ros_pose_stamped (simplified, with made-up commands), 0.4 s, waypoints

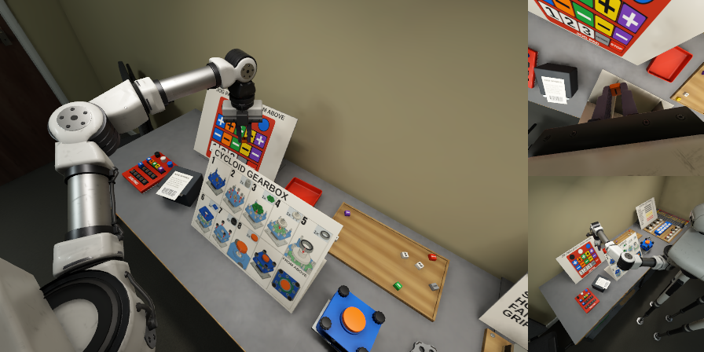R 762 226 249, 0 -1 -100, 66 -75 1, 17. Base. Camera 336 -193 727, 53 42 -74, 64 -77 2
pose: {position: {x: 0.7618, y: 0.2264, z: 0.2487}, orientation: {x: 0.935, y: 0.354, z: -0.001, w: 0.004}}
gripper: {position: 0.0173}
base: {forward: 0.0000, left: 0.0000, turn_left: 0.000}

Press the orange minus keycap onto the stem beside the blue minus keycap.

pose: {position: {x: 0.7072, y: 0.3704, z: 0.2183}, orientation: {x: 0.822, y: 0.570, z: -0.002, w: 0.003}}
gripper: {position: 0.0093}
base: {forward: 0.0000, left: 0.0002, turn_left: 0.000}
